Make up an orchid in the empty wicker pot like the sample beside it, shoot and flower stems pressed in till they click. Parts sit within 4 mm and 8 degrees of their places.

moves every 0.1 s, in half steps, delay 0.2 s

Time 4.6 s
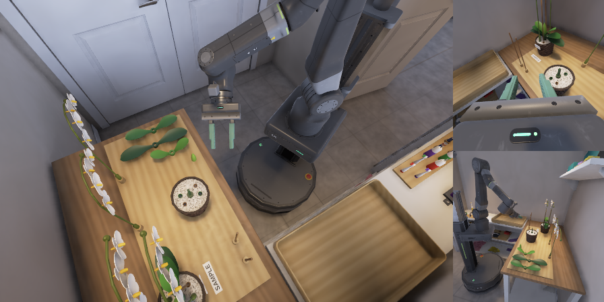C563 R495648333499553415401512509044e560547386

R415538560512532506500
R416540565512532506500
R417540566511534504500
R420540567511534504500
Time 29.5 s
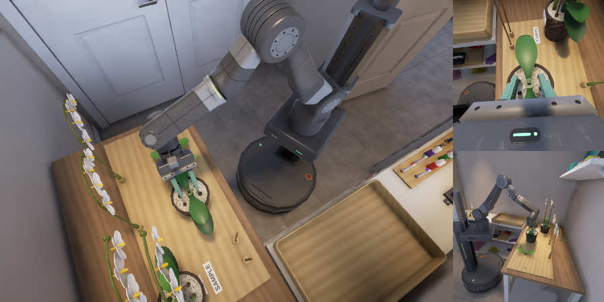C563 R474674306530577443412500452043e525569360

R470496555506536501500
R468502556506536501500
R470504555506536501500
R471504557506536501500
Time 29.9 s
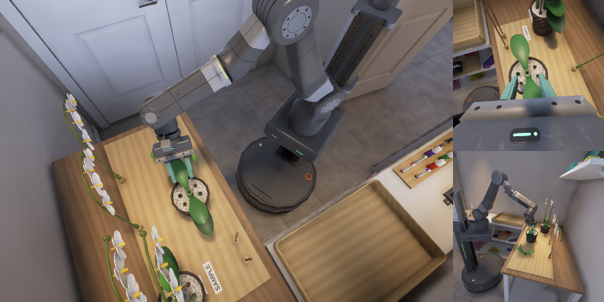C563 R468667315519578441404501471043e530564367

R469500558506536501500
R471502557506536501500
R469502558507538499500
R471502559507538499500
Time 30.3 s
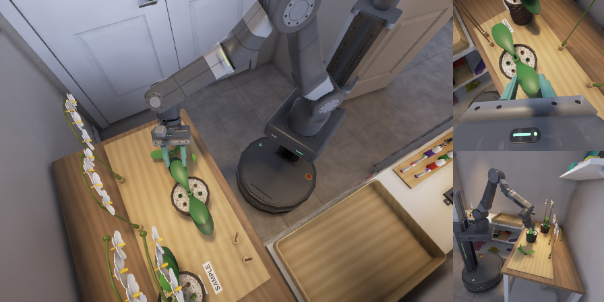C563 R461668327503581441400502498043e532561372

R471502559507536502500
R472506558507536502500
R474512554506536501500
R476520547506536498500
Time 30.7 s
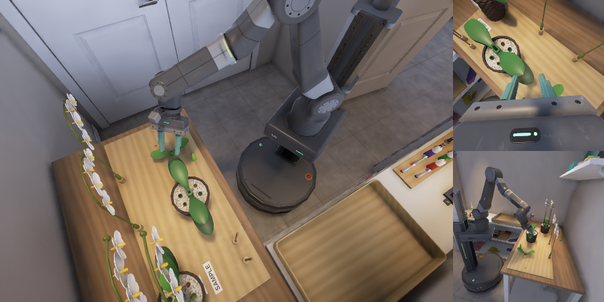C563 R454669339488583446403502525043e533559377

R480532542506536498500
R483544537506538498500
R488558530506538498500
R490568523506536498500
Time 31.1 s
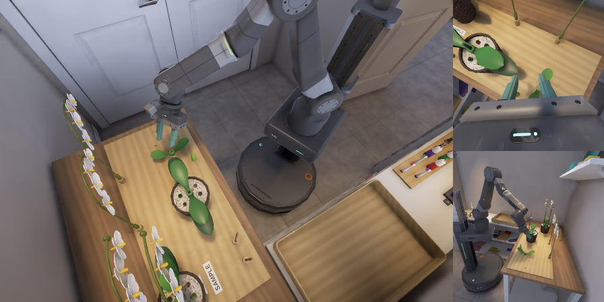C563 R449674350475586455413501550043e532560378

R492574519504536499500
R494576518504536499500
R495570517503534498500
R496560514503528498500
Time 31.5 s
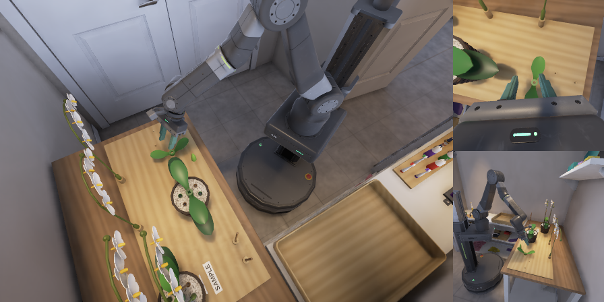C563 R446688355466588466430501571043e526564376

R499542511503520498500
R501524507502514499500
R501512504
R501506502501504502500
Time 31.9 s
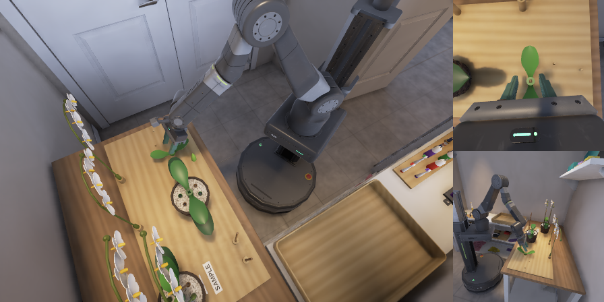C563 R444702359462589476447500585043e518571371

hold
hold
hold
R501514502
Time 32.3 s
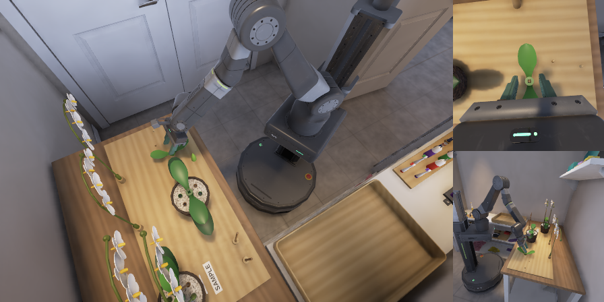C563 R444703359460589477450500586043e518572371

R500530500499500498500
R500540500
R500540500
R503532500
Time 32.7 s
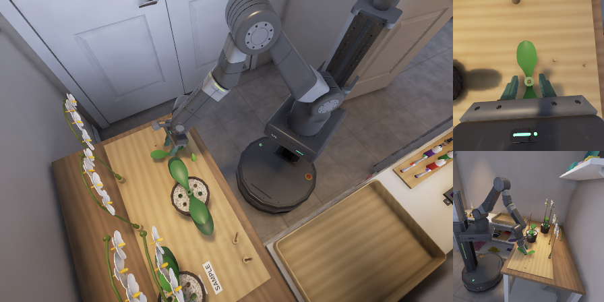C563 R444708359461589477450500586043e515574370

R503520500500500500460
R503510500500502500460
R503504500500500500460
hold
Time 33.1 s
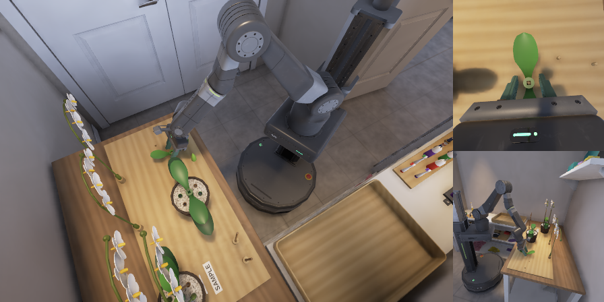C563 R444714359461589477450501587043e511579370

hold
R503498500500500500474
hold
hold
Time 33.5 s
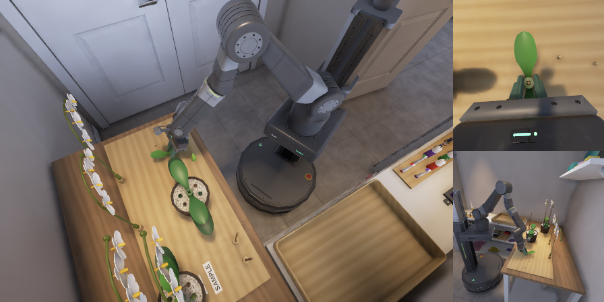C563 R444714359461589477450501586018e511579370

hold
hold
hold
hold
hold
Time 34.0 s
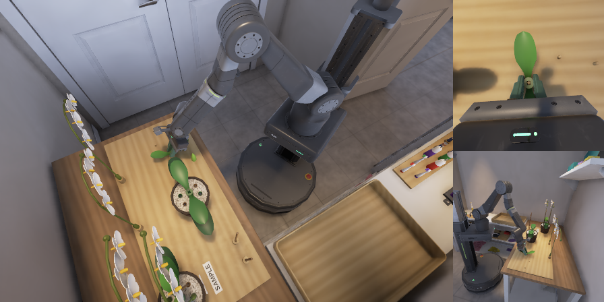C563 R444714359462589477450501586019e511579369

hold
hold
R503480500
R504458499
R508440491500492500500
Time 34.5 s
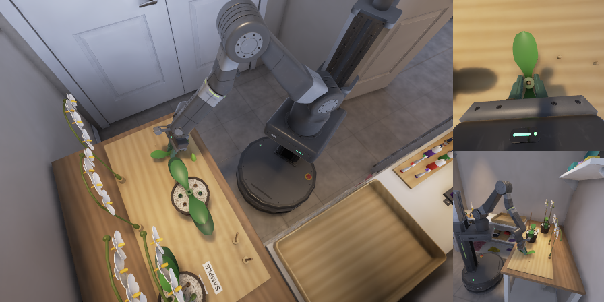C563 R444714359462589477450501586022e511579370

R512434480500484500500
R519428467500474500500
R525426457500466500500
R527426453499462498500
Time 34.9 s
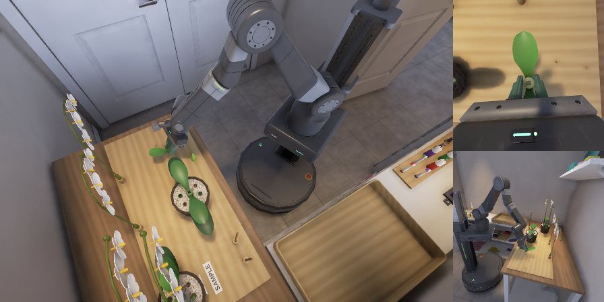C563 R445702356463589474443500582022e520570371

R527426453499462498500
R527428453500462500500
R528430452500464500500
R529438453500464500500
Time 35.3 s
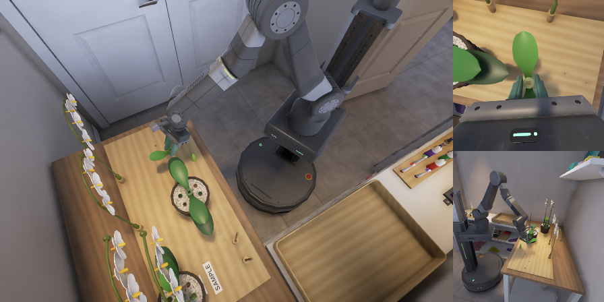C563 R450688347471590466425501566022e527564371

R528446455498462501500
R528456455497462500500
R529466456499464498500
R527476458500464500500
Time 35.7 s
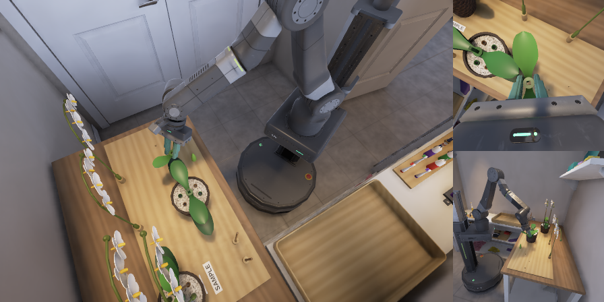C563 R456675337481590460410500544022e535559371

R526486456500462500500
R526496456500462500500
R527500458500464500500
R529500459499464498500
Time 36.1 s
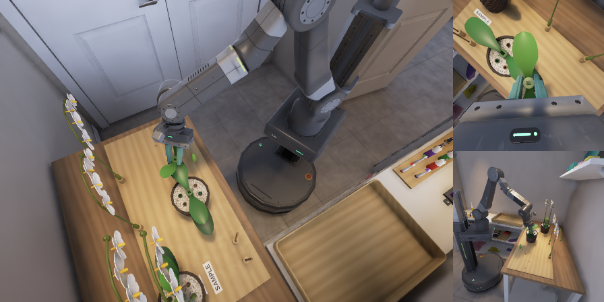C563 R461670328493590456402501518022e537559369

R527502460499462498500
R526502459498462501500
R527500460498464501500
R527500460500464500500
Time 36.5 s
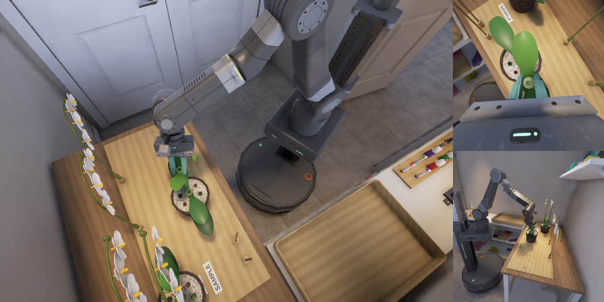C563 R466671319506589456400501490022e535561365

R526502462500464500500
R524502466500468500500
R520500474500476500500
R513498482500484500500
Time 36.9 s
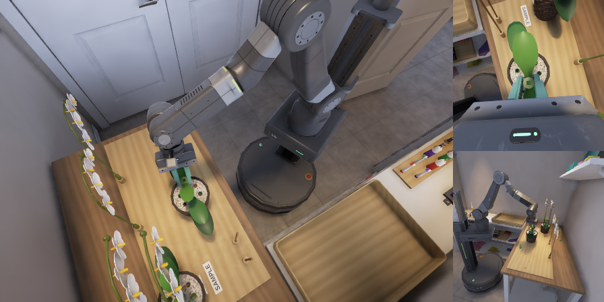C563 R471671310517589459407501464022e533564359

R508498488500490500500
R506498495497494500500
hold
R503498500500498500500
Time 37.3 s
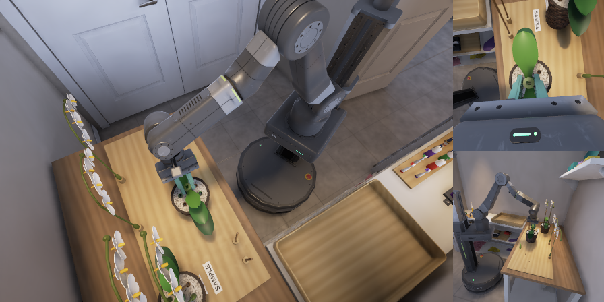C563 R474671306523589462413501451022e533565356

hold
R503500500
hold
hold
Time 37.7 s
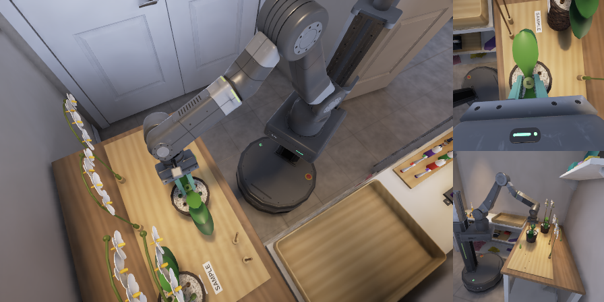C563 R474671305523589461414501450022e532566356

hold
R500506500
R500516500501502502500
R500524500
R503526500
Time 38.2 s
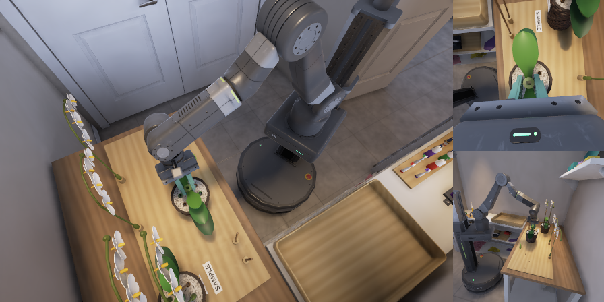C563 R474673305523589462413501450022e532566356

R503526500
R503522500
R503512500
hold
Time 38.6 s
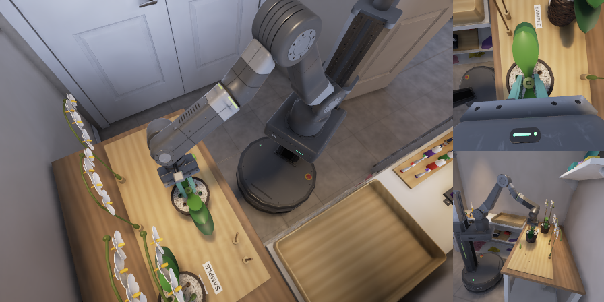C563 R474679305523590462413501450022e530568354

hold
R501498502500500500521
hold
hold
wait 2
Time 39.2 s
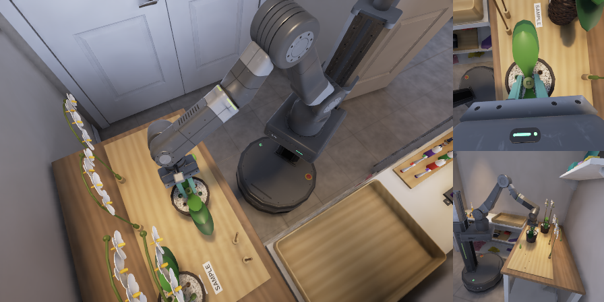C563 R474679305523590462413501450022e529569354

R503498500
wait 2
R503478500
R502454503
R503430507497502500500
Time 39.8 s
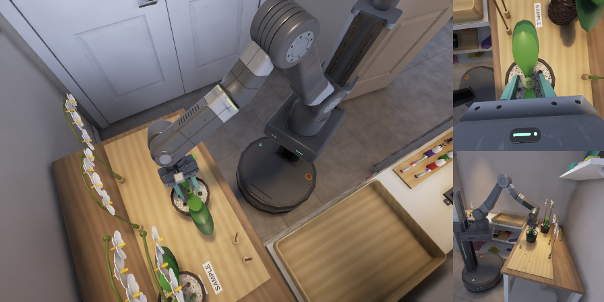C563 R474679305523590462413501450043e529568354

R505422516494506499500
R511440542489514496500
R516466572483522495500
R516488587479528493500
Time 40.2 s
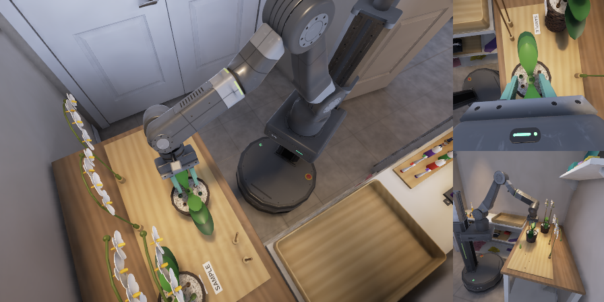C563 R475665308522588458412500453043e535563359

R516504590478530492500
R512522588478530492500
R503536584481530495500
R494556576482528497500
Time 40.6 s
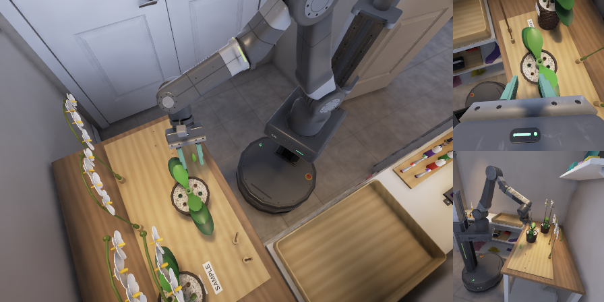C563 R478664326516580442404499473043e539557372

R486574565486526498500
R476586553489526499500
R474590544492524499500
R474586538493520501500
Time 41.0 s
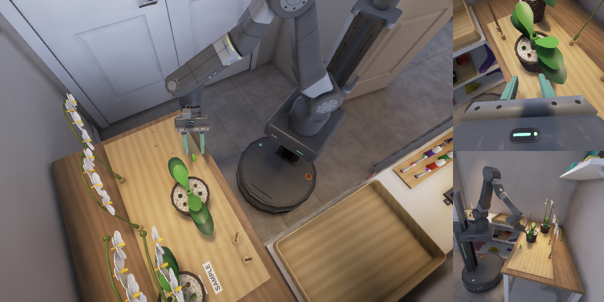C563 R474679342503571429400499495043e529562382

R481574533494518499500
R486552524497514500500
R493530516498508501500
R498514507498504501500
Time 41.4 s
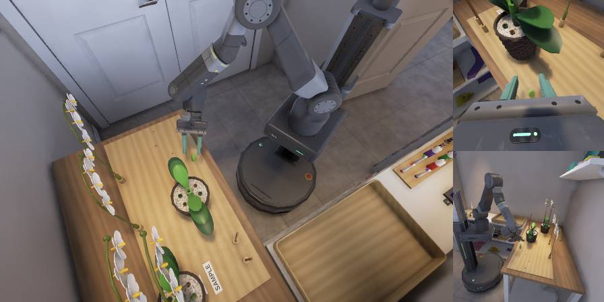C563 R470694349494567426400500508043e518570386

R500508503
R501504502
hold
hold
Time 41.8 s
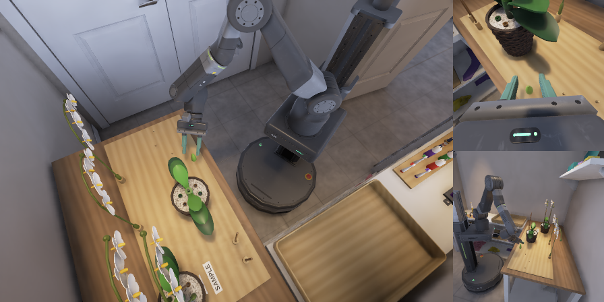C563 R469698350492567426401500511043e514573388

hold
R504512505
R506526508
R505536506
R505538503
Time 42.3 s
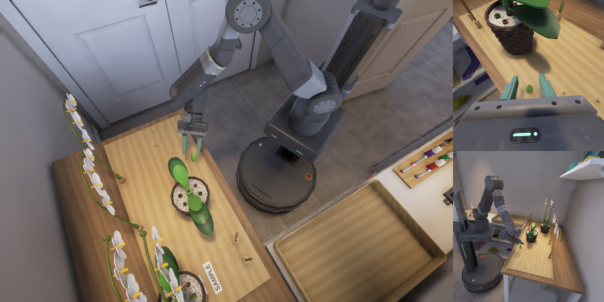C563 R469700351492567426401500510043e513574389

R502530503
R502520503502500499460
R503510500500500500460
R502504499500500500460
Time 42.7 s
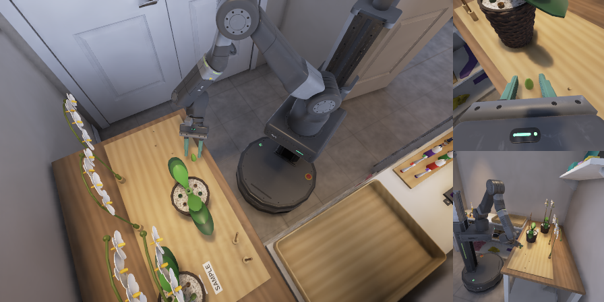C563 R469707352492567426401500510043e508579390

hold
R503498500500500500461
hold
hold
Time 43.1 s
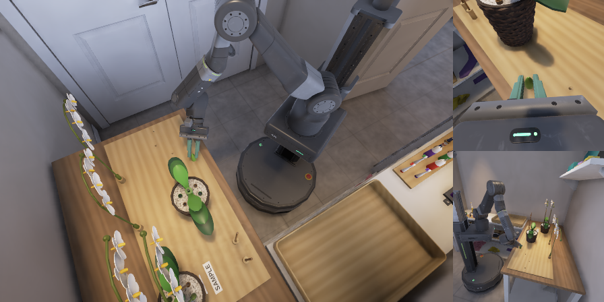C563 R469708352492567426401500510018e507580389

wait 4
R502480499
R503458498
R508438494
R514426486
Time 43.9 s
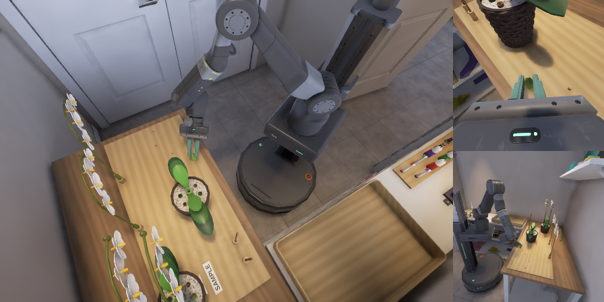C563 R469705352492567426401500511017e508579389

R523416474
R531412465
R534410460
R532410457
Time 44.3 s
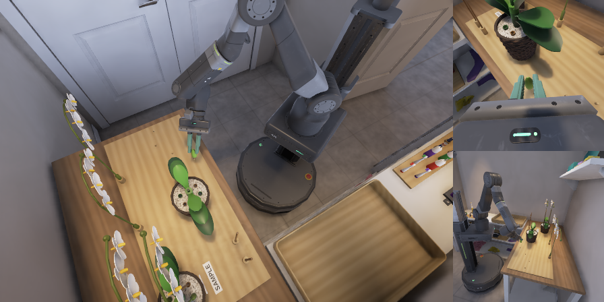C563 R473690348492567426401500511017e519568387

R528416449
R522424438
R510440423
R497458410
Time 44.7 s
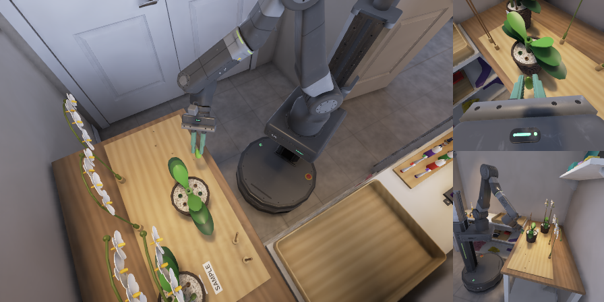C563 R479671338492567426401500511017e537556383

R484480403
R476496406
R477502421
R481502438
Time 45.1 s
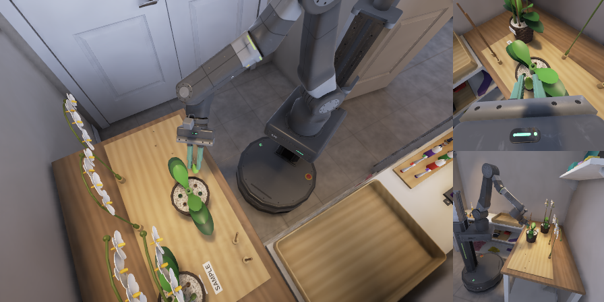C563 R476664316493567426401500510017e543555374

R489502460
R494502477
R498500488
R501498494
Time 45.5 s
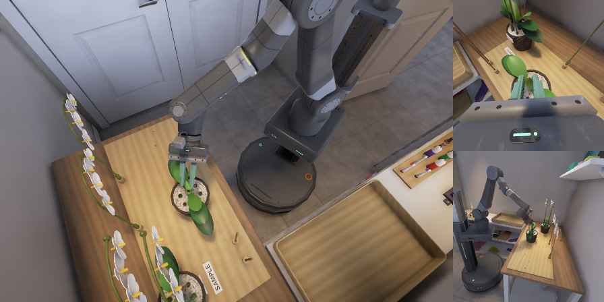C563 R473665307492567426401500510017e540557370

hold
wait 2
R503506500
R503516500
R503522500
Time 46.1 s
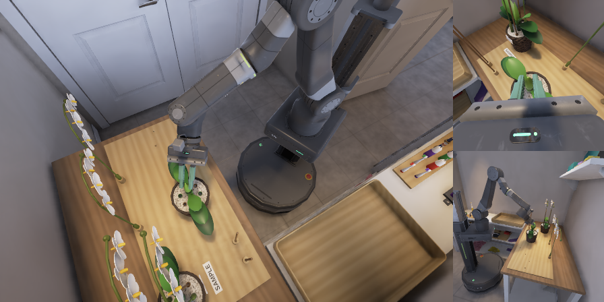C563 R473665306492567426401500511017e540557369

R503522500
R503522500
R503520500
R503528500
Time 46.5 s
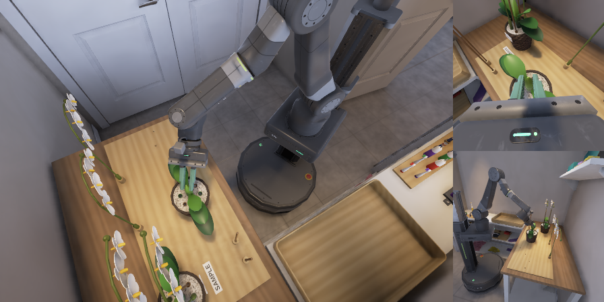C563 R473670305492567426401500511017e537559368

R502534499
hold
R503534498
hold
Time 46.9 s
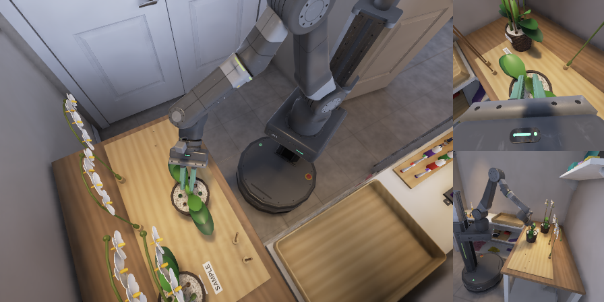C563 R473670306492565424401499511017e536560368

hold
R503516500
R503502500
R503496500
R504494502
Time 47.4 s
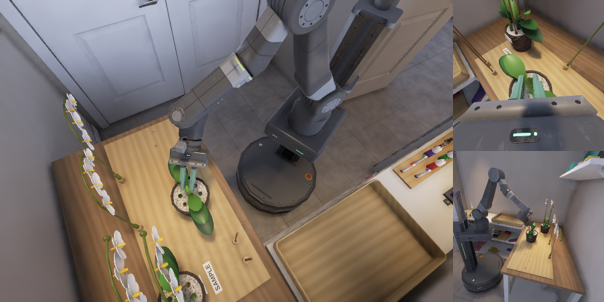C563 R473670306492565424401500511017e536560368

hold
hold
R502492503500500500527
hold
hold
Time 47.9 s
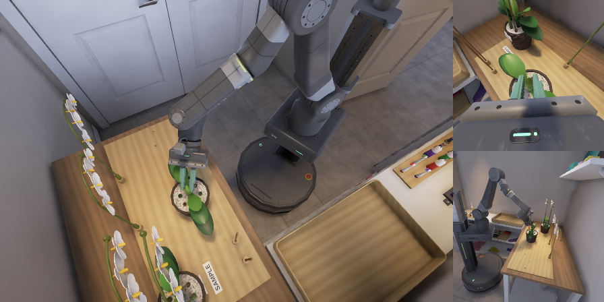C563 R473670305492567426401500511017e537559368

hold
hold
R503500500
hold
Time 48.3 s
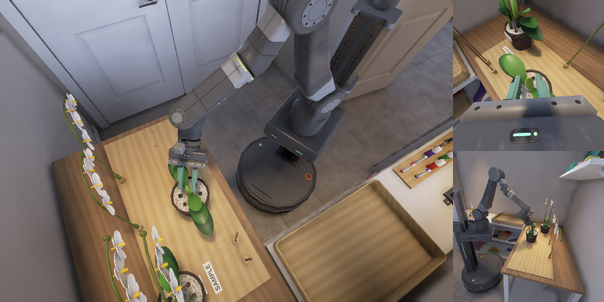C563 R473669306492567426401500511044e538559368

hold
hold
R504482512499494506500
R509464524500488513488
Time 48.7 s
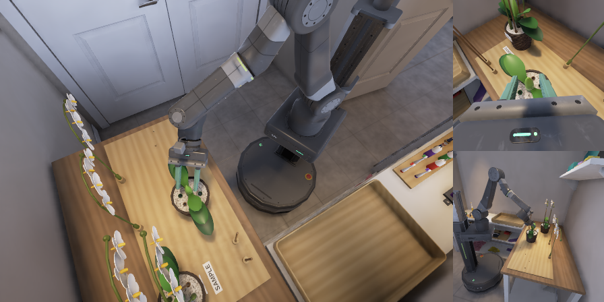C563 R473669306492567426401500511044e538559368

R516448533503476526500
R525446534506466539500
R534462524507456551500
R543484509508448558500
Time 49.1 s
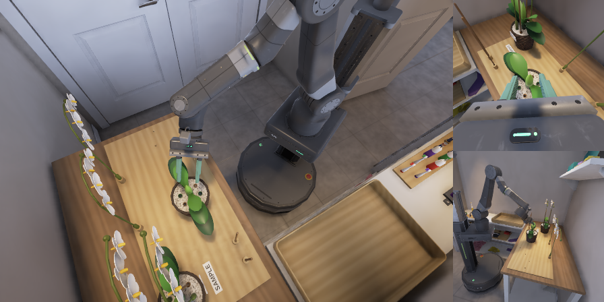C563 R475661311492567426401486498044e542556371

R547496498509446562500
R549498497508446565500
R549498497508446565500
R547500498507444563500
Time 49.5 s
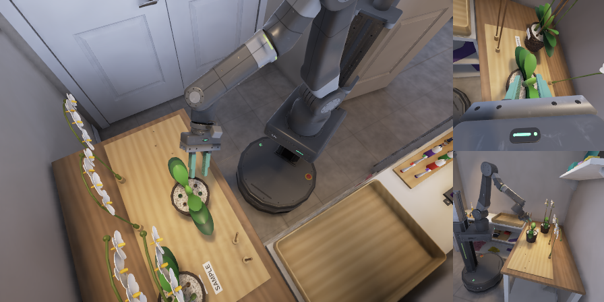C563 R483658312491568427423449462032e552551375

R546504494509444562500
R546508487509446562500
R545516477510444564500
R543526468510444564500
